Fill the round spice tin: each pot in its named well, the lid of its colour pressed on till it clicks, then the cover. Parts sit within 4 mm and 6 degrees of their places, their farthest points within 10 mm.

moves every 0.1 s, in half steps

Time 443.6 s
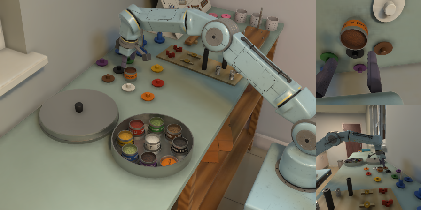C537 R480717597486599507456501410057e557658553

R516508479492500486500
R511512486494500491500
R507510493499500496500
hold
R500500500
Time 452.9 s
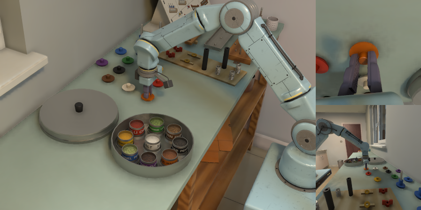C537 R502730567500600500456500410015e567637544

hold
hold
R500478500
R500452497
R503426483
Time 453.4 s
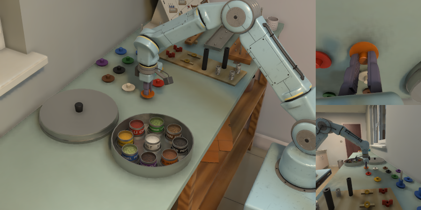C537 R502725567500600500456500410014e569635542

R507416465
R513436436
R517466410
R520486395
R523492393
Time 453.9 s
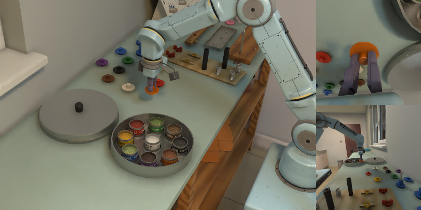C537 R506711548500600500456500410014e576623530

R523496395
R522496394e519474456
R522496394
R522496394
R522496391
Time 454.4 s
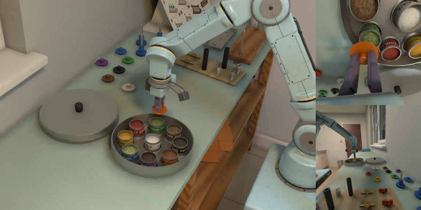C537 R512710520500600501456500410014e581615517

R522496394
R520496395
R522498394
R520504398
R519514408
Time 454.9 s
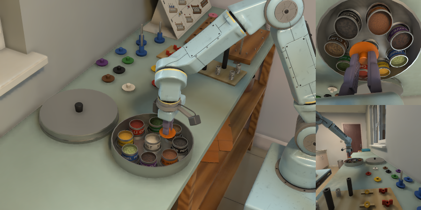C537 R518710491500600500456500410014e583612505

R512526441
R507534470
R501522493
hold
hold
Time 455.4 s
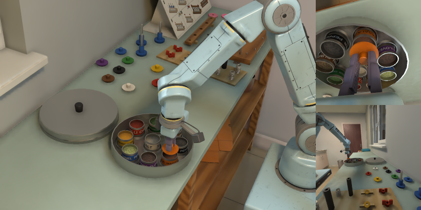C537 R520716482500600500456500410014e580613502

hold
R499514501
R499524501
R499526501
R501518501
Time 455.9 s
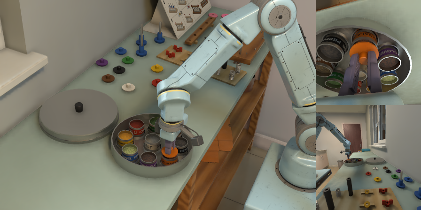C537 R520719483500600500456500410014e578614502

R500520500
R500522500
R500524500
R500530500
hold
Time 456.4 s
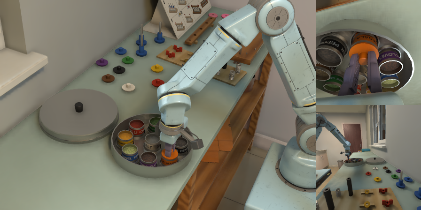C537 R520721482500600501456500410015e576615501

hold
R500514500
R500500500499500499511
R500498500
hold
hold
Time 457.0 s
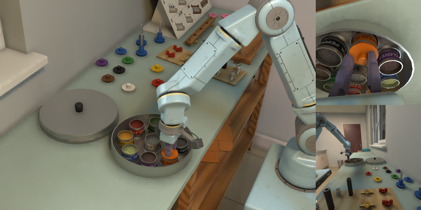C537 R520721482500600500456500410026e577615502

R500496500
R500478500
R499458504
R497446528
R494446559
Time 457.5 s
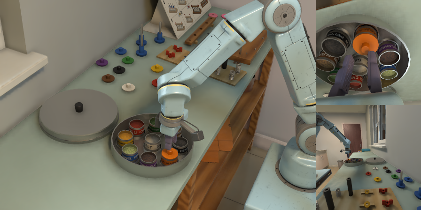C537 R520714485500600500456500410026e581612502

R493466586
R493492598e508502542
R491504605
R492504606
R492504606
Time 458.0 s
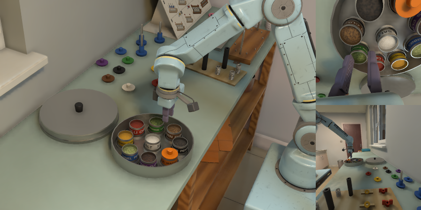C537 R517710511500600500456500410026e584612513

R493506603
R494504605
R492504606
R491504605
R493504606
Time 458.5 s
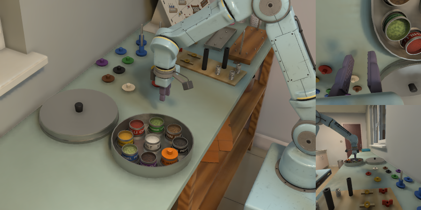C537 R515711540500600500456500410026e582617525

R492504603
R493504603
R493506603
R492504606
R491504605
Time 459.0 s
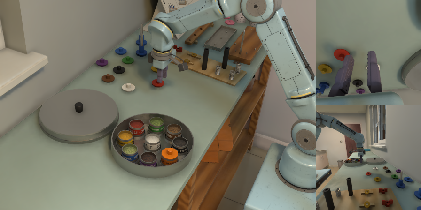C537 R513712568500600500456500410026e579625538

R491508602
R493530589e487548555
R494550574
R497552542
R499542516
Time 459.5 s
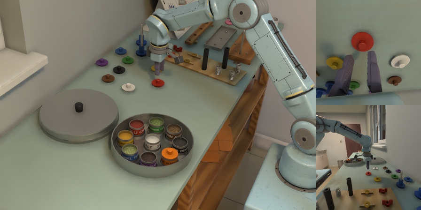C537 R511720590501600500456500410026e575637551

R500524503
R500508500
hold
hold
R499520499
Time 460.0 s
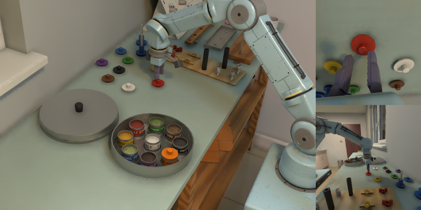C537 R511724590500600500455500410026e575638552

R499536499
R500536500
R503522503500500500474
R501512504
R501504504
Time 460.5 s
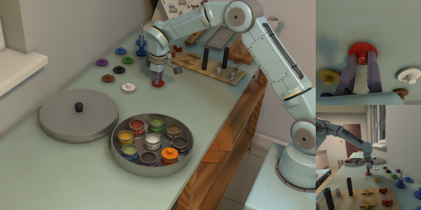C537 R511731590500600500456500410015e573641554

hold
hold
hold
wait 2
R500478500
R499452496
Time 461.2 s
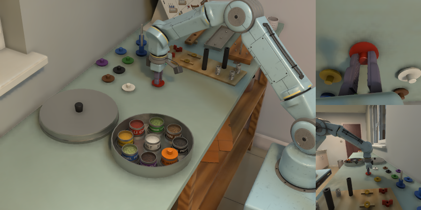C537 R511729591500600500455500410014e573640554

R496424484
R492414466
R485432436
R478464409
R474484397
